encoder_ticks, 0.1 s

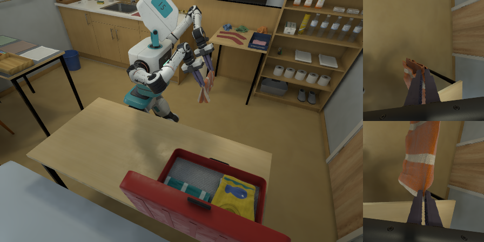R joints 110 38 -77 121 87 -95 -8, 450 -105 271, 51 9 -86, 86 0 51, 7. L joints 145 35 -117 120 104 -66 -13, 452 110 271, 50 -8 -86, 87 0 50, 7. Torso joints 263. Base. Camera 697 -1175 968, -24 69 -69, 93 36 3
3296,2482,1169,3423,3033,972,1954,7,3699,2448,720,3415,3229,1302,1903,7,263,0,0,2048

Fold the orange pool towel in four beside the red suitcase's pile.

3296,2481,1168,3421,3032,972,1952,4,3699,2448,720,3414,3230,1301,1903,5,263,37,0,2048
